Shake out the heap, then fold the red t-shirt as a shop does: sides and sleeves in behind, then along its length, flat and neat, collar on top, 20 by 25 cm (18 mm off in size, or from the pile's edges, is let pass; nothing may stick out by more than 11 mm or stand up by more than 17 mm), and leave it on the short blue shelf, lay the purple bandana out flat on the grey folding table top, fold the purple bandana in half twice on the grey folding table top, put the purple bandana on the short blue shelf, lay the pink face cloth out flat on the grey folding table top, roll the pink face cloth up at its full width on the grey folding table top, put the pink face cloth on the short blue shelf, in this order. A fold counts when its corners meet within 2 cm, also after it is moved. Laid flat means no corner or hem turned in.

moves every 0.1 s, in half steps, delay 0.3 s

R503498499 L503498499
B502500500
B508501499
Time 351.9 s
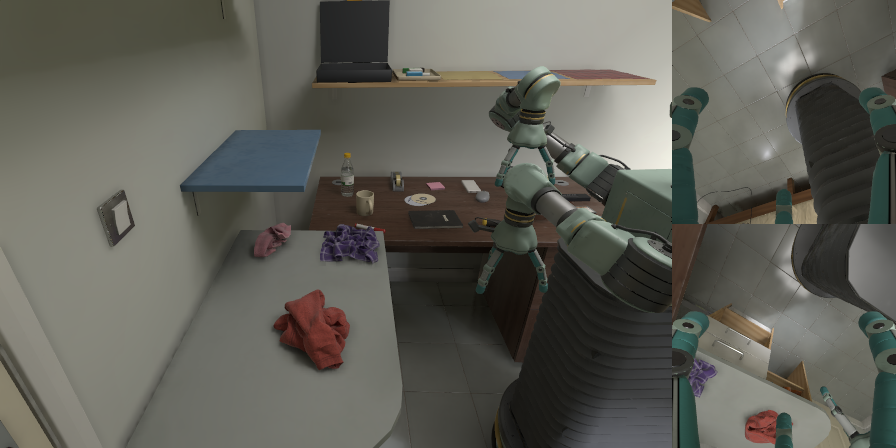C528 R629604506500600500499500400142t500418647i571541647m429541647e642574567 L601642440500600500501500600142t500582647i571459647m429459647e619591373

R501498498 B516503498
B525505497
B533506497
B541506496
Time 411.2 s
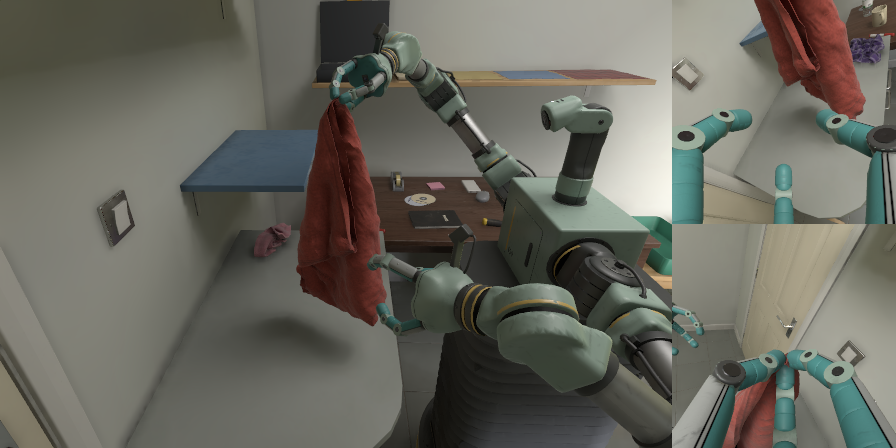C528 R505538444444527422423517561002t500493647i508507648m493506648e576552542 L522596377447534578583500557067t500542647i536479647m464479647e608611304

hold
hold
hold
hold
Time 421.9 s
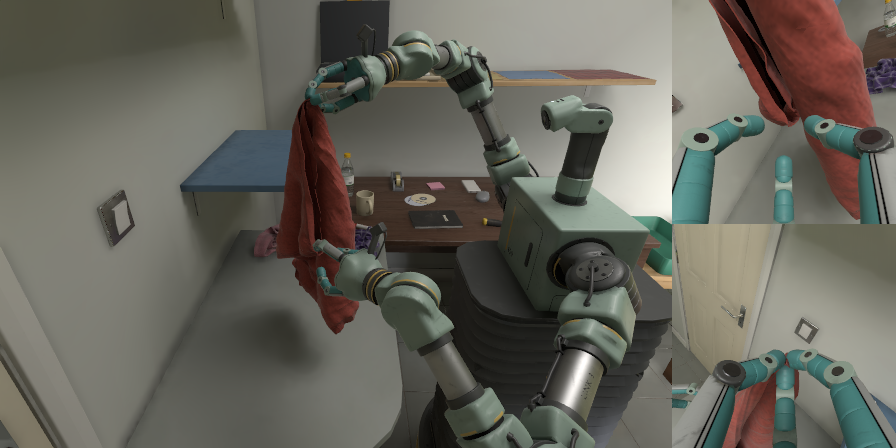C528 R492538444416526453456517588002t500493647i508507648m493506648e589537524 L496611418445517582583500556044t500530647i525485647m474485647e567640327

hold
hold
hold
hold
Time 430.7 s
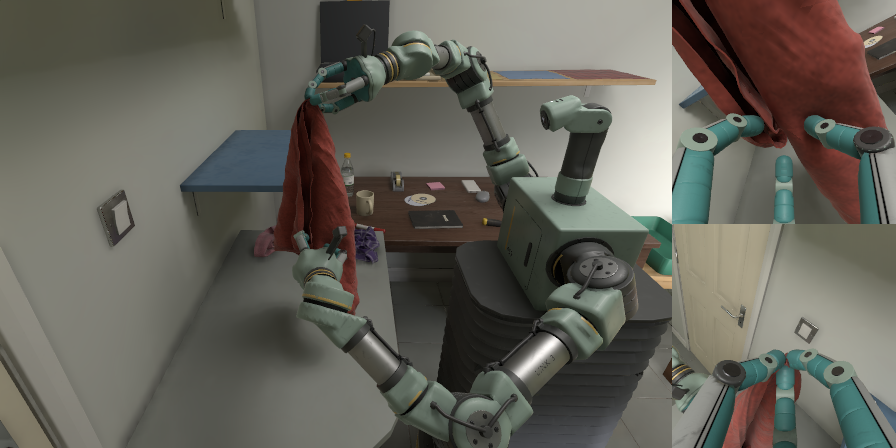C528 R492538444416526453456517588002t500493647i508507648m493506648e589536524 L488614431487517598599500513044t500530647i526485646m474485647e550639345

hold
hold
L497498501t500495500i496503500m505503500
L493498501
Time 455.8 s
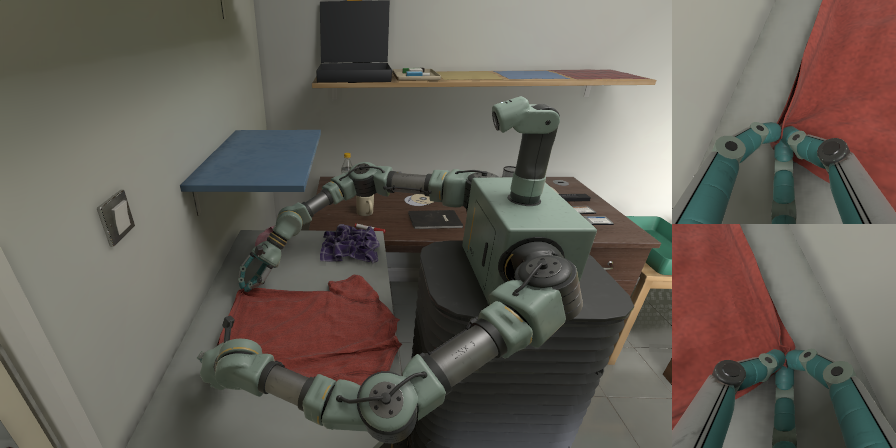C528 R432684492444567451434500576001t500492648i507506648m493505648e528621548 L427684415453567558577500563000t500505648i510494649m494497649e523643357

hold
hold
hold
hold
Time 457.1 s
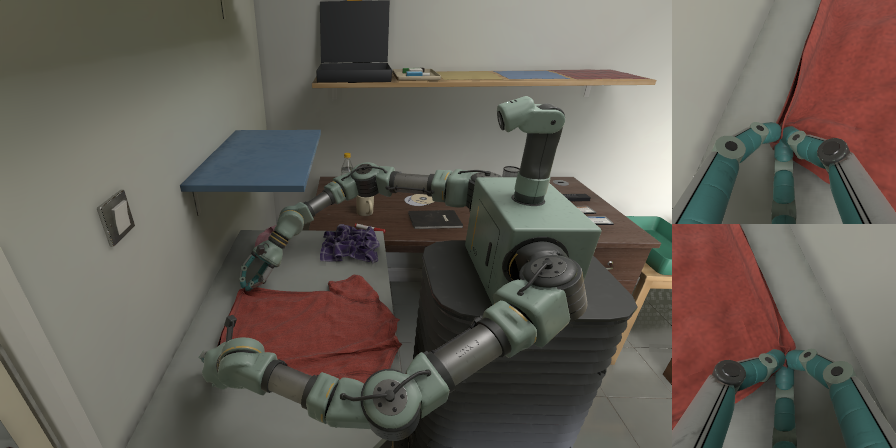C528 R433684492444567452435500576001t500492648i507506648m493505648e528622547 L428684415453567557577500564000t500505648i510494649m494497649e523643358

R480516496506514494500 L480516496492486493500
R484512496505512496500 L482512495492488493500
R489508496504508497500 L488508498494492494500
R494502499501506498500 L494504499
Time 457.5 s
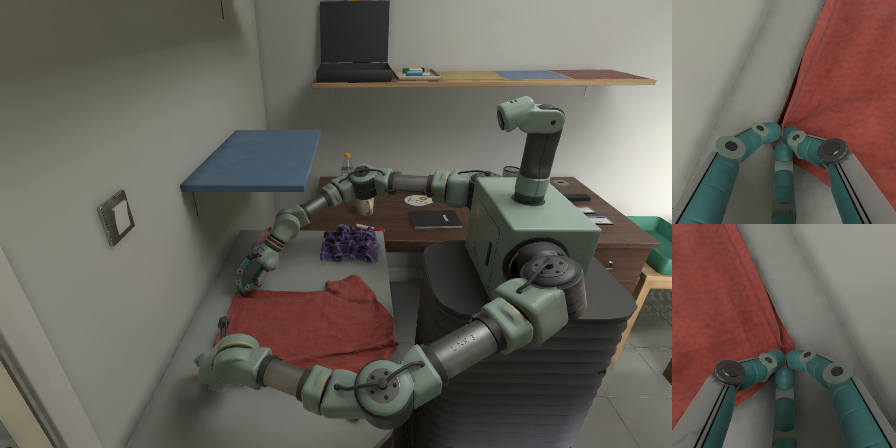C528 R429686491443570457440500580001t500492648i507506648m493505648e526621543 L424687414452571551573500569000t500505648i510494649m494497649e521642362

hold
L501500498498498499500
hold
hold
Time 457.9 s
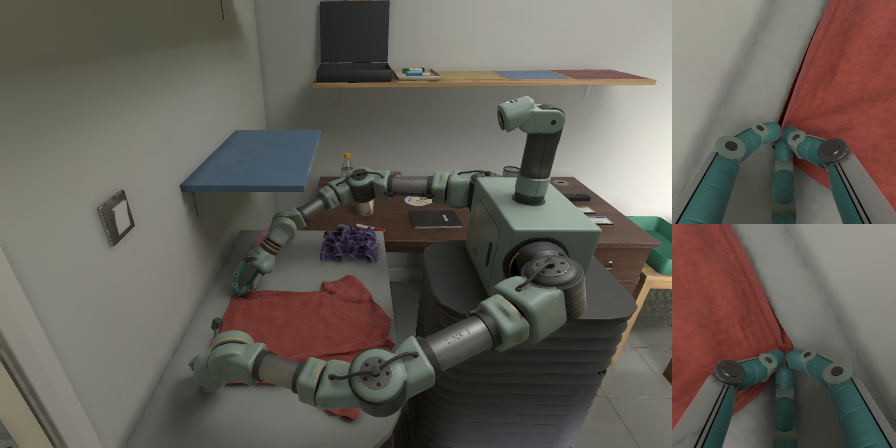C528 R427688491442572461443500582001t500492648i507506648m492505648e524622538 L422688414452574547570500572000t500505648i510494649m494497649e519640366

hold
Rt500526483i470481474m530482474 Lt500474482i465520471m534520470
Rt500514489i481487484m518488484 Lt500487490i477513483m521512483
Rt500496497i501498495m500499495 Lt500506497i497501494m498499496
Rt500486499i512505499m489506499 Lt500513499i509494497m485491499
Rt500485500i514506500m487507500 Lt500517500i510492499m485490499
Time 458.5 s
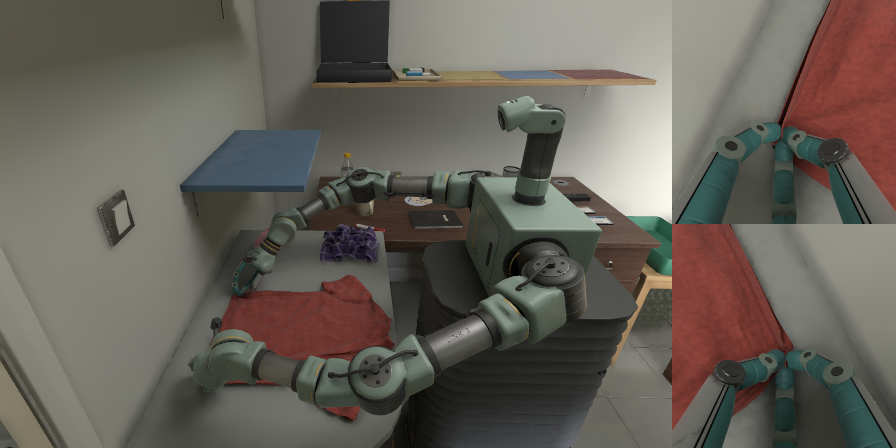C528 R427688491442572461444500583002t500492648i507506648m492505648e524622538 L422688414452575546569500572000t500505648i510495649m494497649e518640367

Rt500487501i513507502m485508502 Lt500514501i511492500m483489500
Rt500496501i505503501m486508503 Lt500506500i505497501m484491501
Rm487507503 Li501500500m484492502
Rm487506503 Lt500499500m485493503
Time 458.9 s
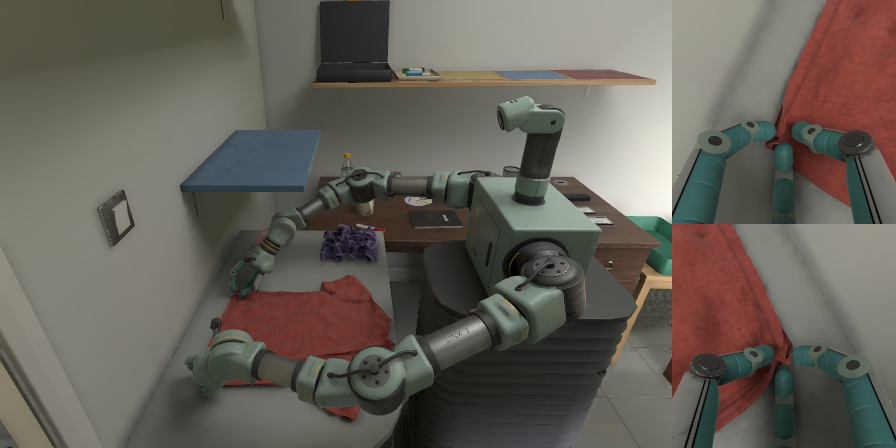C528 R427688491442572461444500583022t500478646i518510646m487508644e524622537 L421688414452574546569500572020t500520647i518490646m489493644e518640367

Rt500501500 Lm485493504
Rm487505503 Li499500500m485493505
Lm485494506
Rm487505504
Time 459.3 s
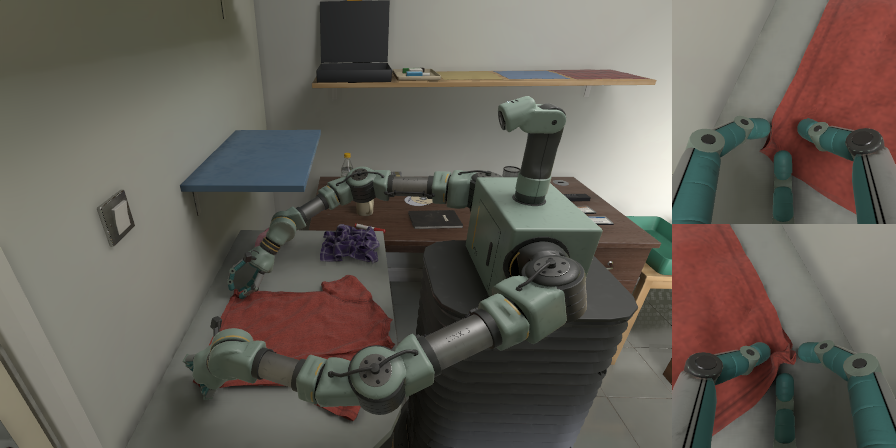C528 R427687490442571461444500583029t500476647i521512647m483511645e523622537 L422688414452574546569500572028t500523647i521488646m483489642e518639367

Rm487505504 Lm485494506
R505508503m486505504 Lm484493506
Rm486505504 Lm484493507
R505508503501500498500 Lm483493506
Rm485505505 Lm483493506
L504510497
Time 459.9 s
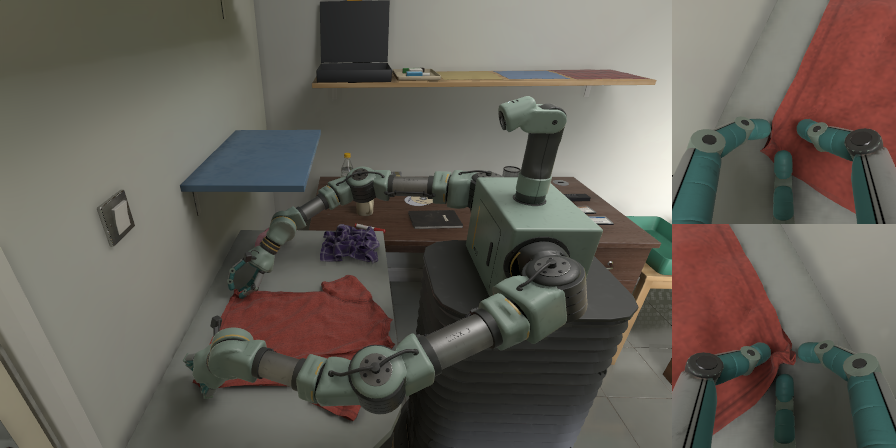C528 R427687490442571461444500583029t500477647i520512647m482511645e523622537 L422687414452574546569500572028t500523647i520488646m482489645e518639367

Lm482493506
Rm484505504
Lm482492505
Lm481492504
R511506506m483506504 L507506495
R519498511498500499500 L517494489
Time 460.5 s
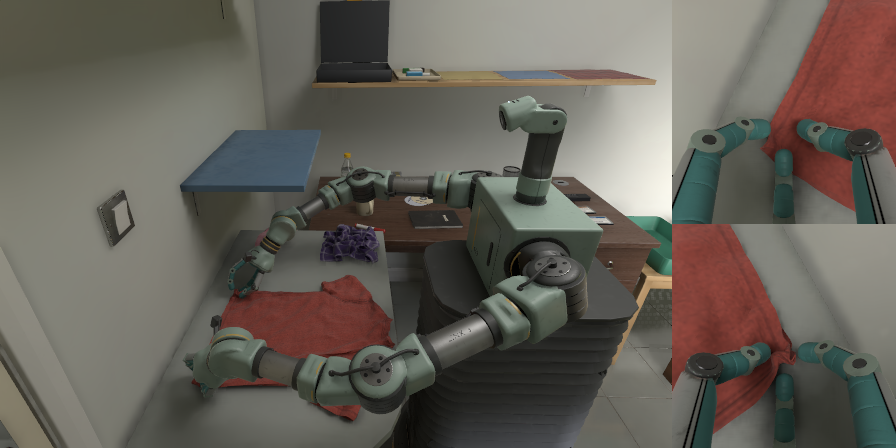C528 R427687490442572461444500583029t500477647i520512647m482511646e523622537 L422687414451574546569500572028t500523647i520488646m482489647e518639367

R536490517497500501500 L532478479m481492504
R557480524m483505504 L551460469501498498500
R579478523499498502500 L568452464500496496500
R596480520501496498500 L579450463498494492500m493498501
R605484516502496496500m494500501e536442559 L584456466495492488500m507504498
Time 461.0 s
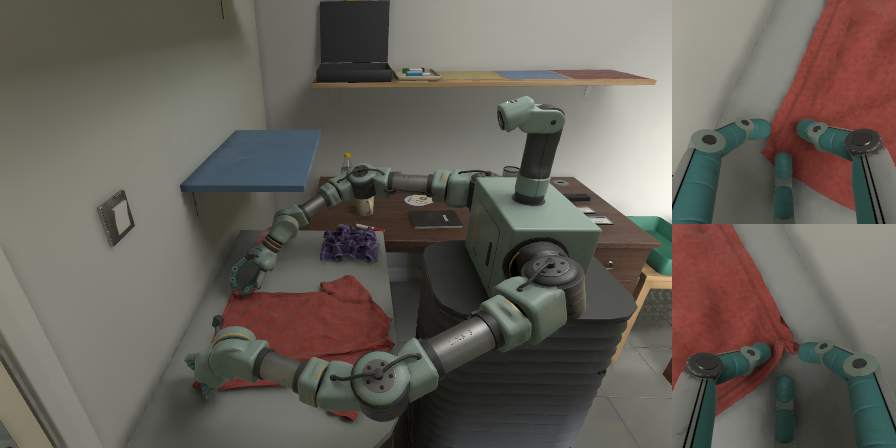C528 R429686492442571460444500583032t500477647i520512647m478513647e524620540 L424685412452575546569500572034t500523647i520488646m474485649e519639363

R607488513503496495500m499498500e540464560 L588462468495492488500m514506496
R604492509503496495500m509497498e541482559 L588468468495492488500m514506496
R604494506503496495500m512496497e544496561 L590472469494492490500
R605492505503496495500m511497497e545494556 L591474472495492488500
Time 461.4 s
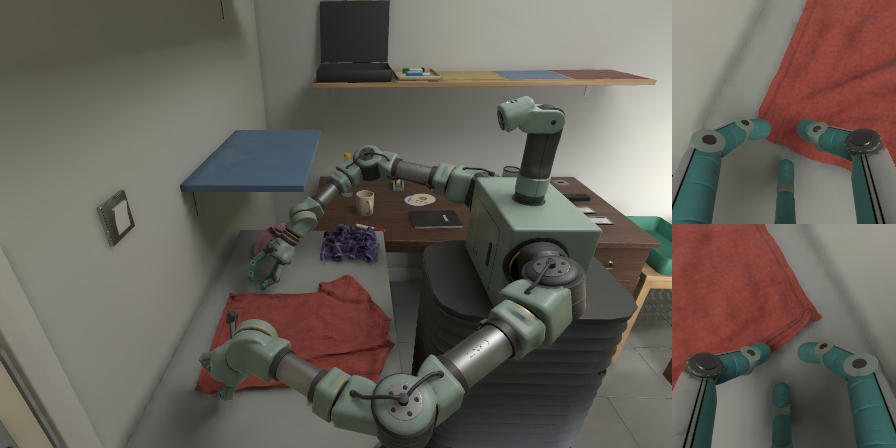C528 R444683496443572460442500582040t500477647i520512647m466516650e530609551 L437678406453577543566499575038t500523647i520488646m468484650e526635348

R605492505503496495500m507498498e543494551 L591476475495492488500m502501500
R605494505503496495500e541492545 L593480476495492488500
R604494506503496495500e542498544 L592482477494492490500
R600492504504498493500e541494541 L592484482493490487500
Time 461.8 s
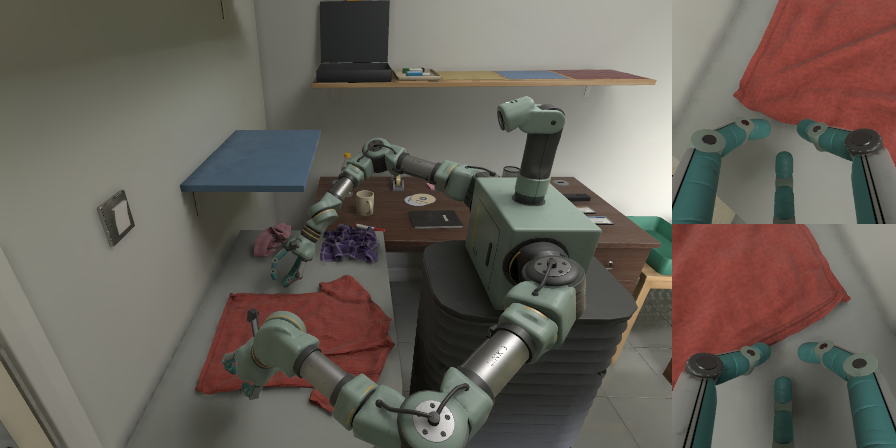C528 R461682497446574460441500581032t500477647i520512647m478512647e538606562 L451673400456581538562497578030t500523647i520488646m479488647e533631337

R597490505505500491500e536492534 L592484486494488485500
R591488504506506485500e527480522 L589486492492484482500
R584486505510514478500 L588488493490478476500
R577484505511520472500 L585490494488474473500
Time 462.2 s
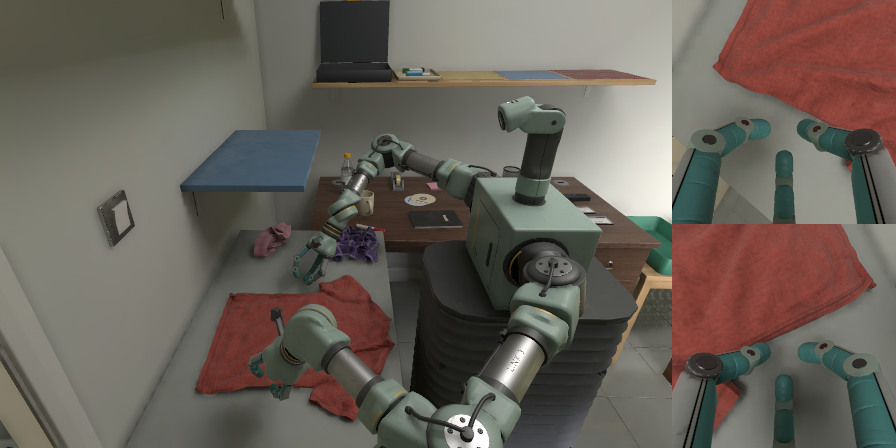C528 R478681498449576461440500580030t500477647i520512647m480512647e546605570 L467671396460585533558496582030t500523647i520488646m480489647e541628329

R573480504513524468500 L584490496489470471500
R571478504513526468500 L583490495489470471500
R572474503513526468500 L584490496489470471500
R572474503513526468500 L586490497487470470500
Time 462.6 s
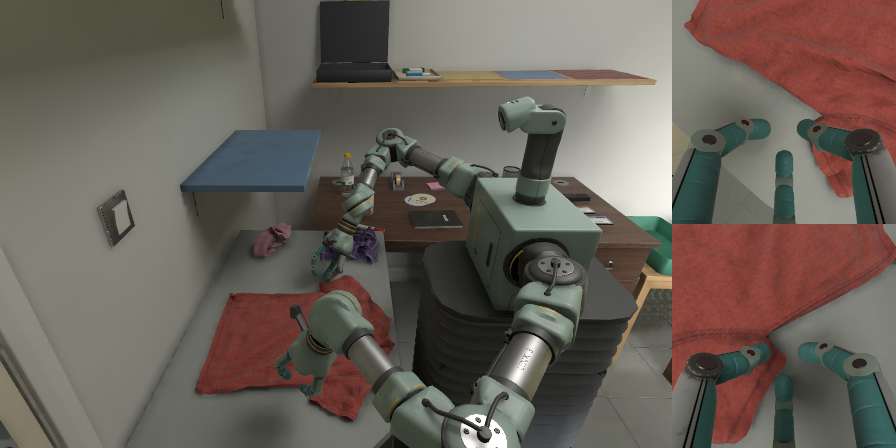C528 R492680499456584468446503584030t500477647i520512647m480512647e550601573 L482669395468592523546494589030t500523647i520488646m480489647e543624325

R572470503513526468500 L588492498487470470500
R571470504513526468500 L587492500487470470500
R571468504513526468500e492452473 L587494500489470471500
R563470505511524472500 L580494500489474474500
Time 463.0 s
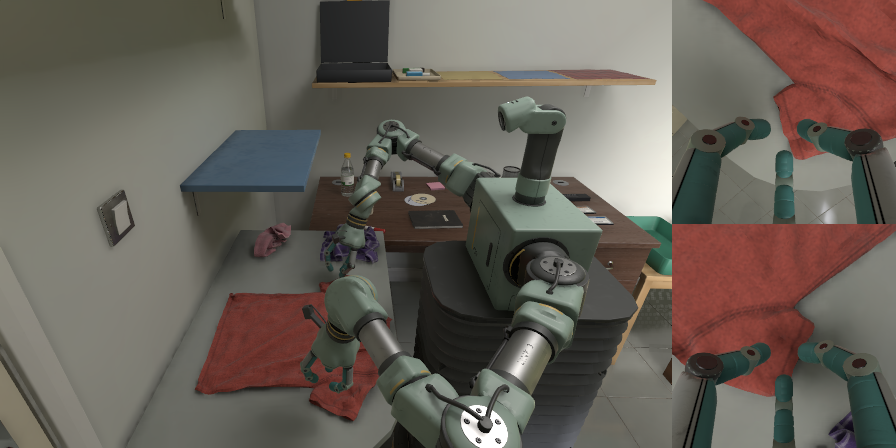C528 R504676500468593481461506592030t500477647i520512647m480512647e550594570 L496668393480597512528494596030t500523647i520488646m480489647e543620326

R554474502511520476500 L566496500491478479500
R538482502507514483500 L546498500492486485500
L525498500496492491500
hold
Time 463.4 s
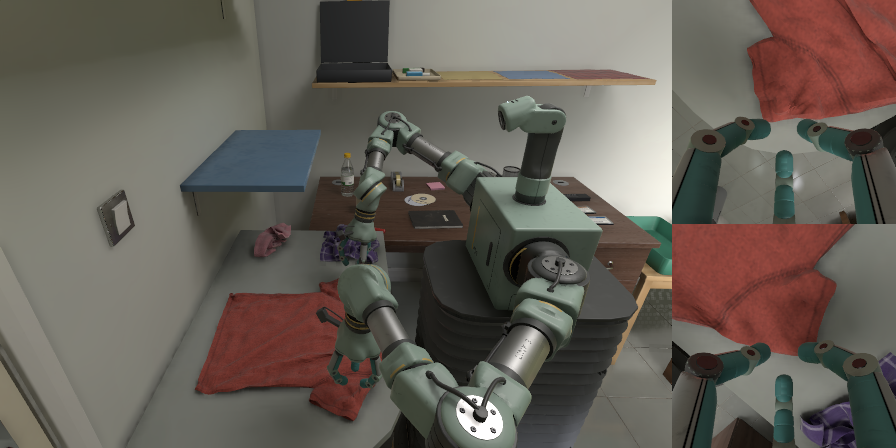C528 R516671501483598491476505597030t500477647i520512647m480512647e549586567 L510668393495600503511498599030t500523647i520488646m480489647e541617327

hold
hold
hold
R500506496501500498500t500502500i499499500m501499500 L500506504t500498499i498501499m503501499
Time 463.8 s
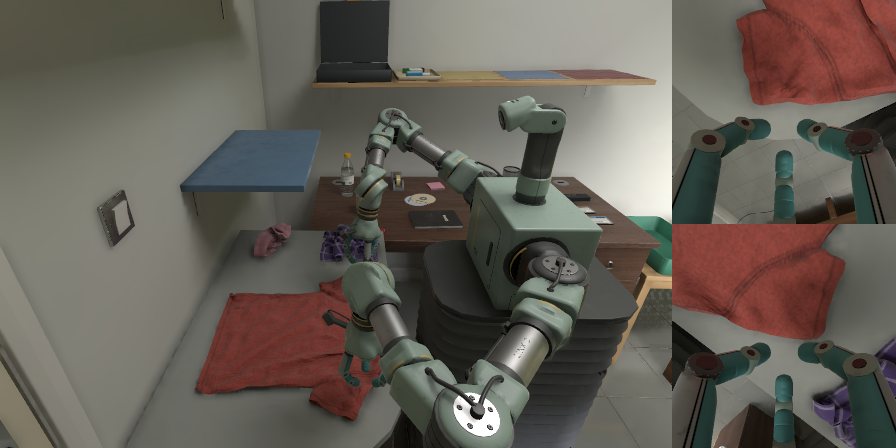C528 R519670501488599494481504598030t500477647i520512647m480512647e549583565 L515668393500600500506500600030t500523647i520488646m480489647e540617328

R498514492502500496500t500507498i492496497m508495497 L499516511t500492497i490506496m511506495
R492526485503500495500t500503500i497498500m503498500 L496530516t500498500i498501500m503502499
R490534481504500493500t500505498i495497498m506497498 L493540521t500493498i491505496m510506496
R487540477505500491500t500510496i488493494m512493494 L492546523t500501501i502499502m497498502
R487542477506500489500t500499501i501500501m499501501 L491546525t500497499i497502499m503501499
R487542477506500489500i504502503 L494546524t500503502i504498503m495497503
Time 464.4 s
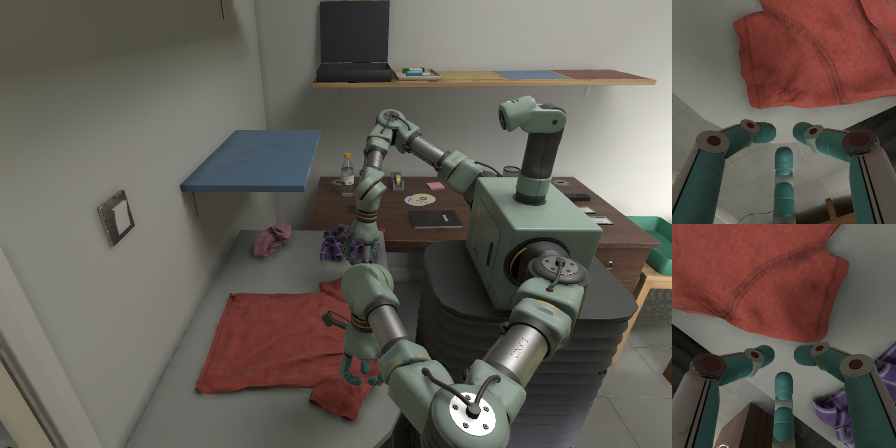C528 R519672500490599495481503598020t500482646i516509645m485509645e546584563 L514670394500600500507500600017t500518645i514492644m486492644e539618329

R489540478505498491500 L492546523499500502500
R492534482504498493500 L494540519
R494526485503500495500 L496530516
R496514491502500496500 L499516511
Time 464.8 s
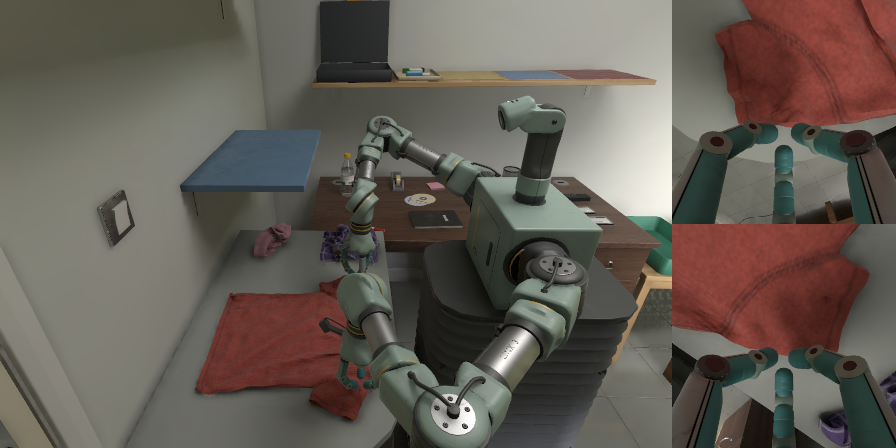C528 R517678496495600497481502598012t500485645i512507644m489506644e539588557 L513677397500600500506500600015t500516645i513492645m488493644e536623332

hold
hold
hold
R504500502 L502498501
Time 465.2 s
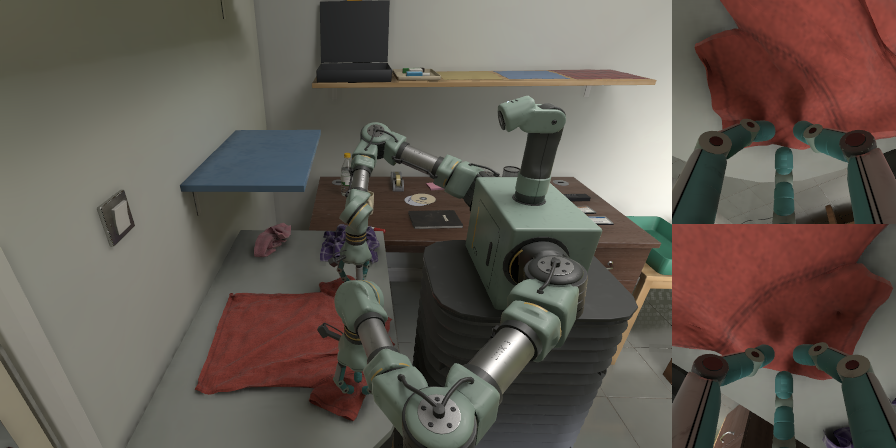C528 R515685493500600500481500598021t500481647i516509647m484509646e534591552 L511684401500600500506500600021t500519647i516491647m484491647e535626334

R504508502 L503506499
R504516502 L503516499
R504520502 L503520499
R502518501 L502518501
L502510501
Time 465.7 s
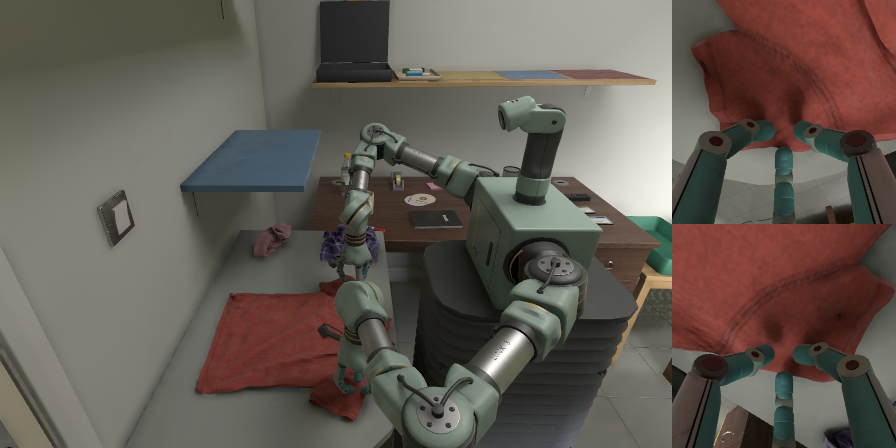C528 R515685493500600500480500598021t500481647i516509647m484509646e534592552 L511685401500600500507500600021t500519647i516491647m484491647e534627335

R502504501 L502502501
R502502501
hold
R502502501
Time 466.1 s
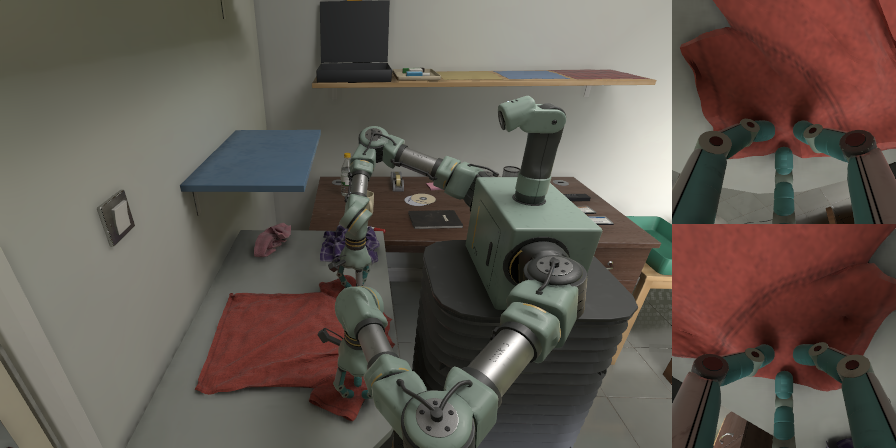C528 R515688493500600500480500598021t500481647i516509647m484509646e533594551 L511688401500600500506500600021t500519647i516491647m484491647e535629335

L502500501
hold
hold
hold
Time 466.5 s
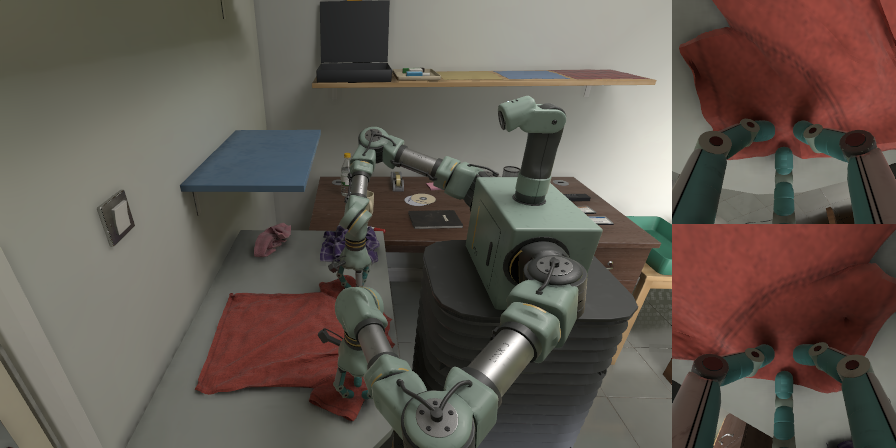C528 R515689493500600500480500598021t500481647i516509647m484509646e533594551 L511688401500600500506500600021t500519647i516491647m484491647e535629335

hold
L502498496
R504500502t500500499 L503498495
R504500502500502500500 L503500490
L504500489
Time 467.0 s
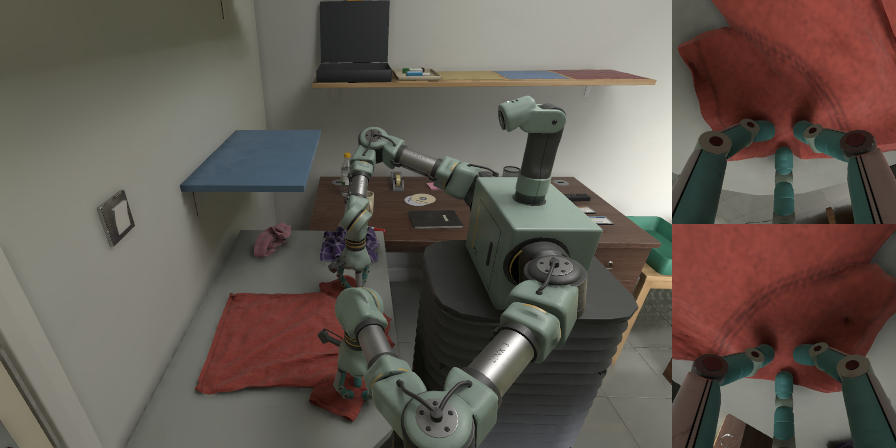C528 R515689493500600500480500598021t500481647i516509647m484509646e533594551 L511689401500600500506500600021t500519647i516491647m484491647e535629335

R503498504m499500500 L504500489
Ri500501500 L504500489
R503500504t500500501 L504500489
R503500504m499501501 L505500487
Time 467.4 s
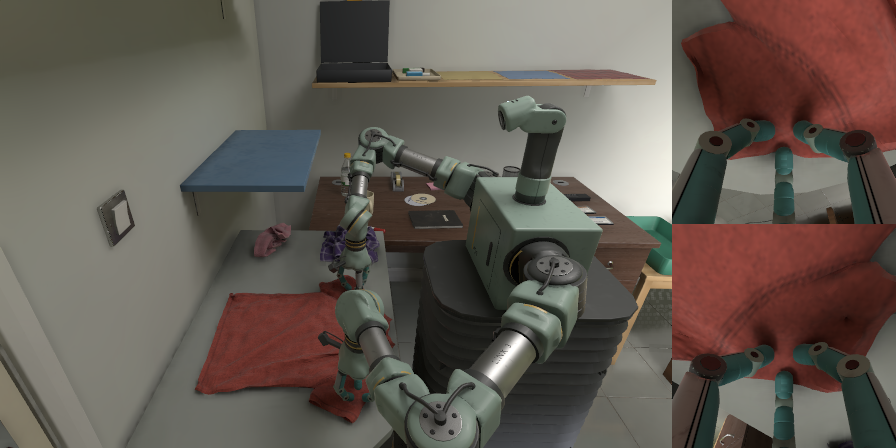C528 R515689493500600500481500598021t500481646i516509647m484509646e533595551 L511689399500600500506500600021t500519647i516491647m484491647e536629334

R503500504 L505500487
L503500486i501499500
R504500505i501501500 L502500488m499499500
L502500488501500498500
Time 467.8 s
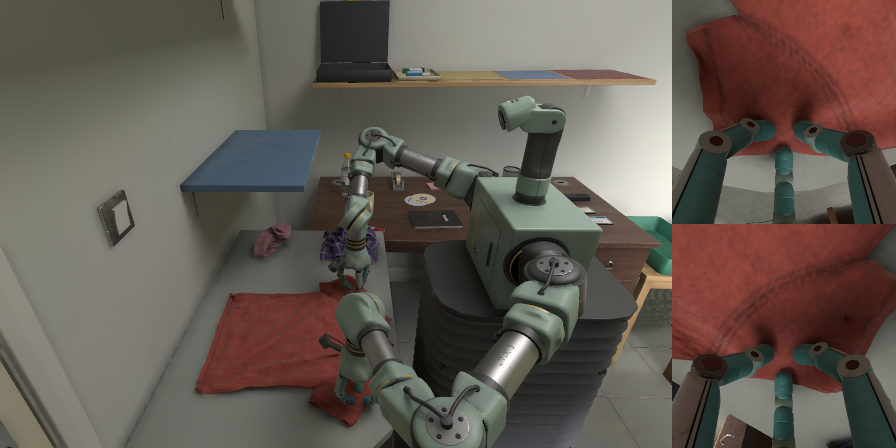C528 R515689494500600500481500598022t500481647i516509646m484509646e533595552 L512689397500600500506500600021t500519647i516491647m484491647e537629332

L503500490i501498500
Rt500501499 L504500493
Rm498502500
hold
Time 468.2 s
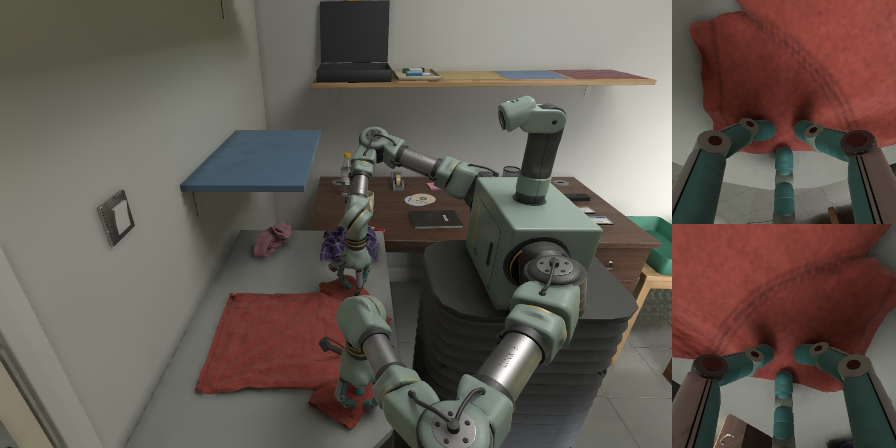C528 R515689494500600500481500598022t500481647i517509646m484509647e534595552 L512689395500600500507500600022t500520647i517491646m484491646e539628330

Ri500501501
Lt500499499
Rm499501501 Li500499501
Li499499501
R503500504 L502498496499500502500
R504500505m499501501 L504500493
Ri500502500 L505500491
R506500506t500499501 L507500492
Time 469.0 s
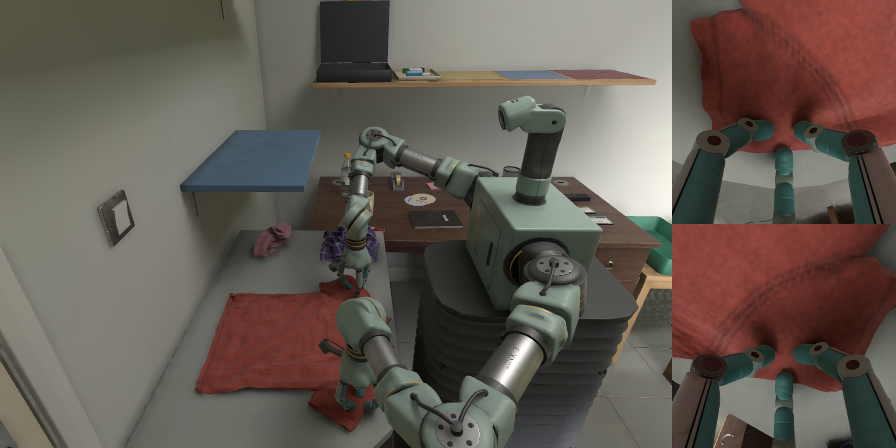C528 R515689494500600500481500598022t500481646i517509647m483510646e534595552 L512689394500600501507499600022t500519646i517491646m484491646e540628329

L507500492t500500501
L507500492498500499500
R505500503500498500500
hold
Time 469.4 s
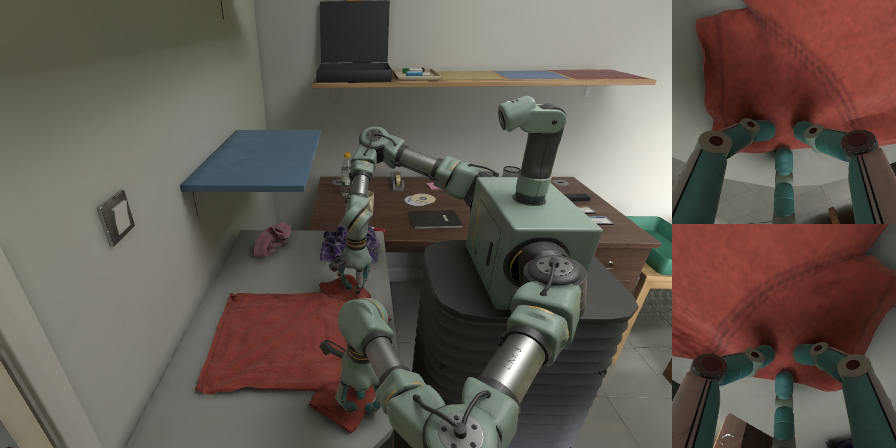C528 R515689495500600500481500598022t500481646i517510647m484510646e534595553 L512689393500600500507500600022t500519646i516491647m483491646e541628329

R504500502m498501501 Lt500499500i501497500
L503500499
hold
Li501498501
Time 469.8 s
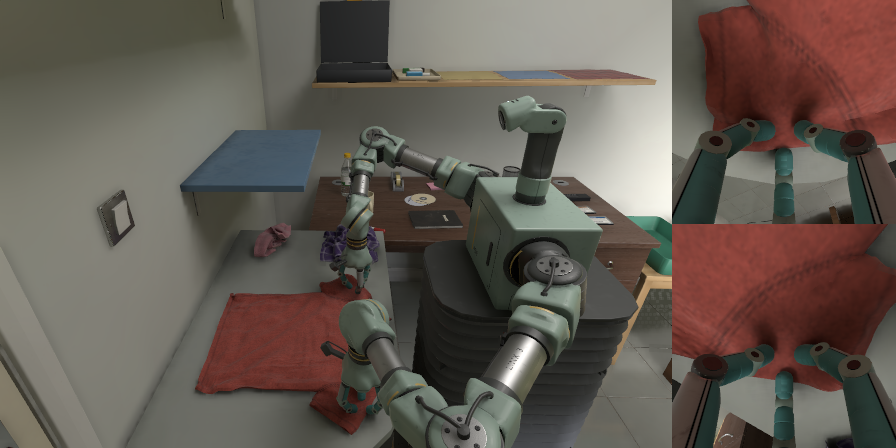C528 R516689495500600500480500598022t500481647i517510647m484510646e534594553 L513689392500600500507500600022t500519647i516491647m483490646e541628328

Ri500500501
hold
R504494502t500494500i505503500m493504501 L501494498t500503499i504497500m497498500
R504484502501502498500t500493500i506504500m492505501 L500480500t500504499i505497500
R504468502t500493500i506504500m492505501 L498462499499498502500t500504499
R503454499t500498500i502501500m498501500 L495444502499494502500t500502500i502500500
R500450500500498500500t500501500m502499499 L491440500500486504500i500501500
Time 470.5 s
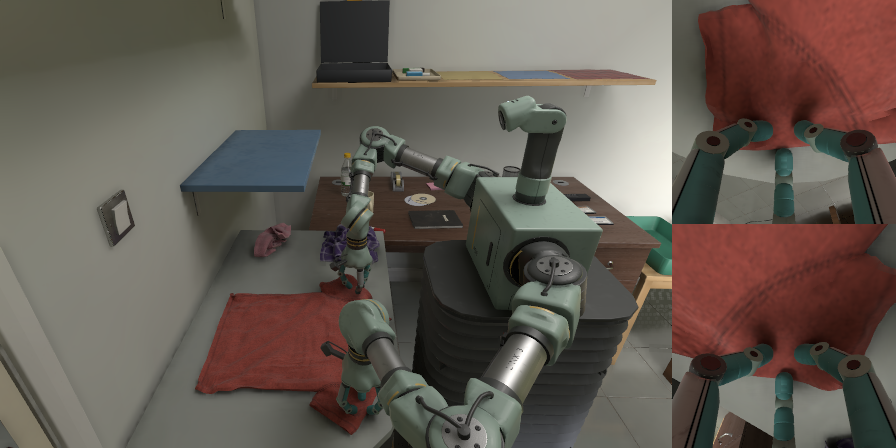C528 R516689495500600500480500598028t500478647i518511647m481511647e534594553 L513689392500600500507500600026t500520646i518488647m482489646e541628328

R500458500500494500500t500502500i499499500m503498499 L488442500502476505500t500500501i499502500
R496468503500492500500 L484450500501468507500
R494474503500490500500 L479456500501462507500
R491476504500492500500 L472460501500460509500
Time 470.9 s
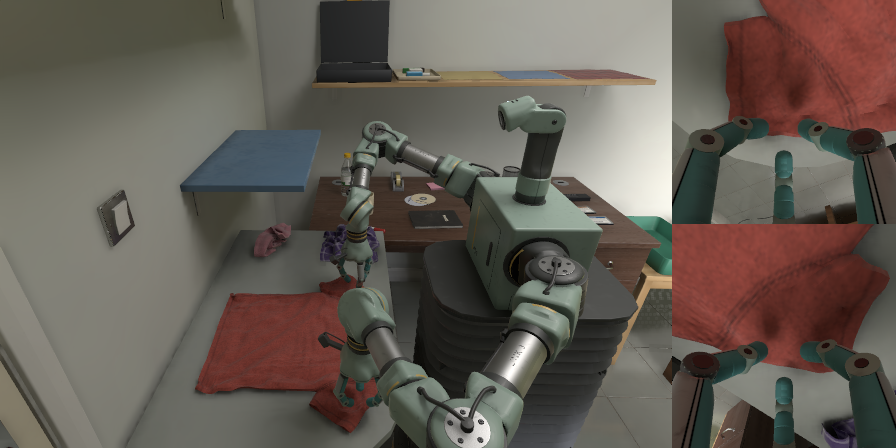C528 R516682495500600500480500598035t500475647i522513647m477513647e536591554 L512681392499600500502500600031t500523646i521488647m480488646e541624328

R490476506500492500500 L470462502501460510500
R487478507500492500500 L465464501501460510500
R485478508500490500500 L461464501501462510500
R483478507500490500500 L453466502500460509500
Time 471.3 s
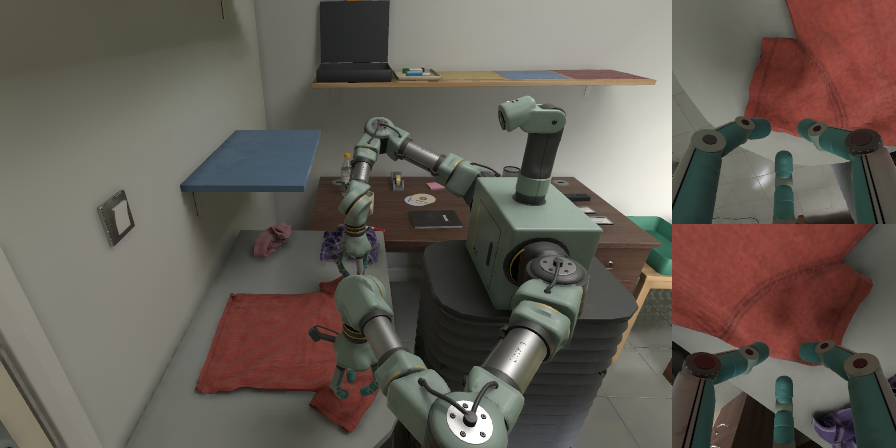C528 R515678496501600500475500597033t500476647i521513647m479512647e537587554 L507674392494600499481499598030t500523647i520489647m480488646e540621328

R482480508500492500500 L449470502500462509500
R479480509500492500500 L446472503500460509500
R478480511500492500500 L443474501501462510500
R478482511500492500500 L444478502501464510500
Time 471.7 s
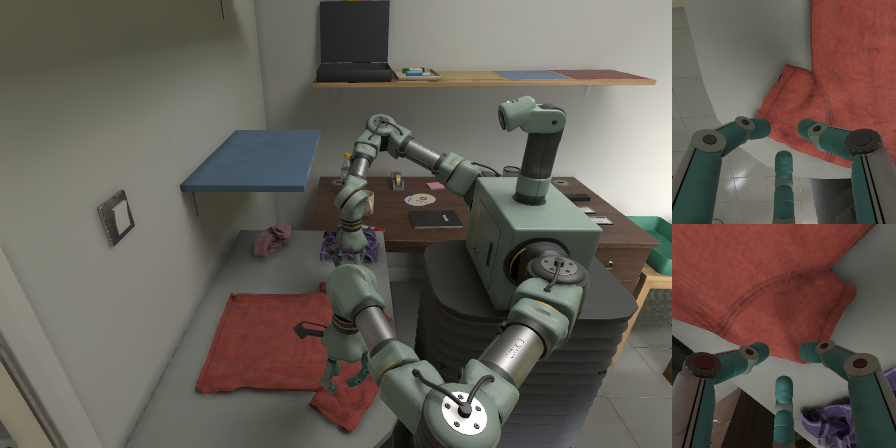C528 R512675497501600500470500595033t500476647i521513647m479512647e538585554 L500668392489599498459497591030t500523647i520489647m480488646e538619330

R482486508500494500500 L452484501501470507500
R488490505 L468490501500480504500
L483494502
R499496502499498502500 L496496500499496502500
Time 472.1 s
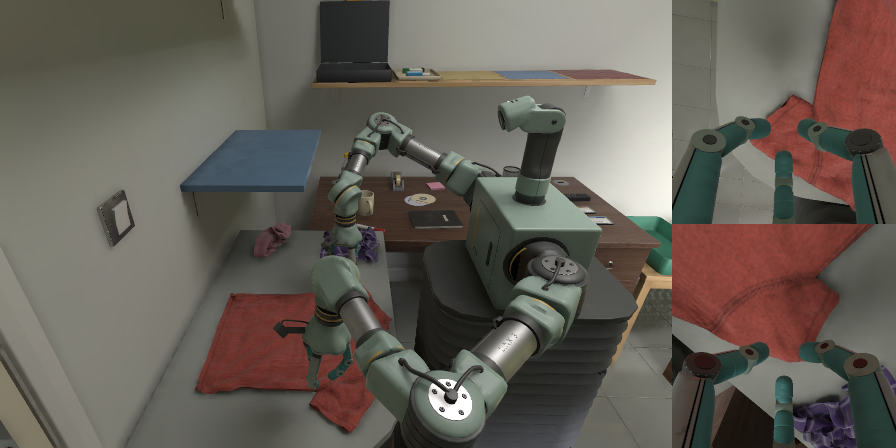C528 R508672498501600500466500594033t500476647i521513647m479512647e539584554 L491665392485599496442494581030t500523647i520489647m480488646e534617334

L500496500
hold
R502498501500500500500
R503498499
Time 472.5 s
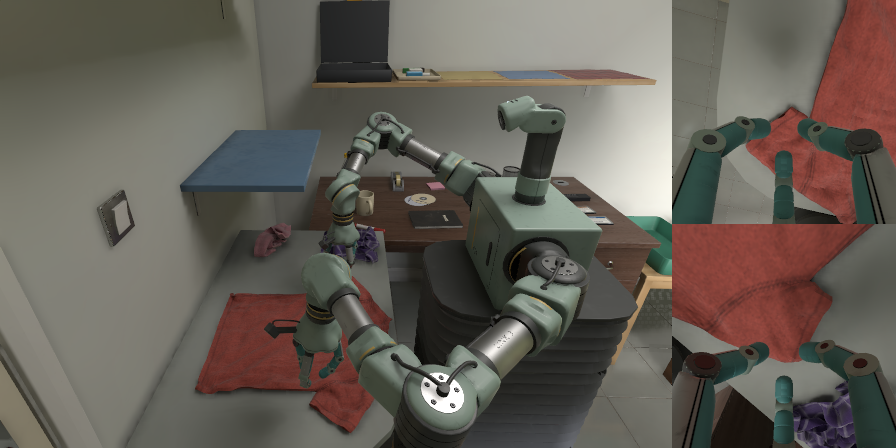C528 R506671499501600500464500593033t500476647i521513647m479512647e539584554 L487664392484599495435493575030t500523647i520489647m480488646e533617336

R501498498 B500500499
R500498496 B500500497
R499498493500498500500 B500500495
R497498489500496500500 B500500493
R497498485 B500500492
R494498481500494500500 B500500490
